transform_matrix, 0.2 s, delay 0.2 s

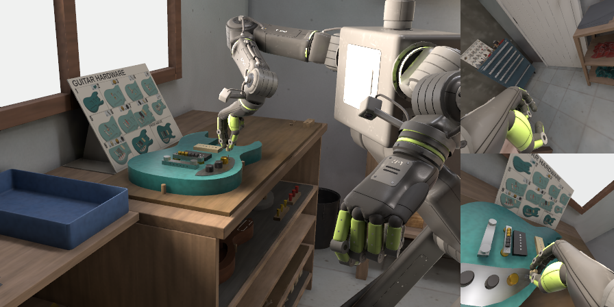R 352 -255 102, 3 -7 -100, 40 -91 8, 2, tips 16 38 124, 24 54 125, 5 55 125, -10 43 56, -22 41 51. L 363 578 185, 0 0 -100, -92 -39 0, 11, tips 17 -28 106, 17 -65 108, 7 -44 74, -10 -40 66, -21 -39 59. Base. Camera 652 1092 496, -21 -93 -29, -98 22 1
right matrix: 0.915 0.403 0.034 0.352 0.404 -0.912 -0.070 -0.255 0.003 0.078 -0.997 0.102; gripper: 0.002; thumb: 0.016 0.038 0.124; index: 0.024 0.054 0.125; middle: 0.005 0.055 0.125; ring: -0.010 0.043 0.056; little: -0.022 0.041 0.051
left matrix: 0.389 -0.921 -0.002 0.363 -0.921 -0.389 0.001 0.578 -0.002 0.002 -1.000 0.185; gripper: 0.011; thumb: 0.017 -0.028 0.106; index: 0.017 -0.065 0.108; middle: 0.007 -0.044 0.074; ring: -0.010 -0.040 0.066; little: -0.021 -0.039 0.059
base: 0.000 0.000 0.000

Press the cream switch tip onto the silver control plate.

right matrix: 0.917 0.399 0.030 0.352 0.400 -0.914 -0.070 -0.255 0.000 0.076 -0.997 0.100; gripper: 0.000; thumb: 0.015 0.049 0.120; index: 0.022 0.048 0.123; middle: 0.005 0.048 0.122; ring: -0.011 0.043 0.056; little: -0.022 0.042 0.051
left matrix: 0.389 -0.921 -0.002 0.363 -0.921 -0.389 0.001 0.578 -0.001 0.002 -1.000 0.185; little: -0.022 -0.039 0.059
